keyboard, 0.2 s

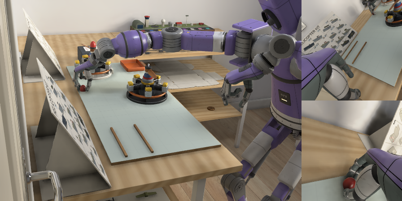R -266 648 1477, -1 100 0, -93 -1 38, 25, tips 15 26 124, 24 66 125, 6 66 125, -10 40 66. L 283 461 997, 0 100 0, 98 0 -20, 18, tips 15 -25 125, 15 -70 126, 6 -44 74, -10 -40 66. Base. Camera 675, 2 43 90, 100 -6 0

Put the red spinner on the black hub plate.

R> r1 x17 index 0 -1 0 middle 0 -1 0 L> x1
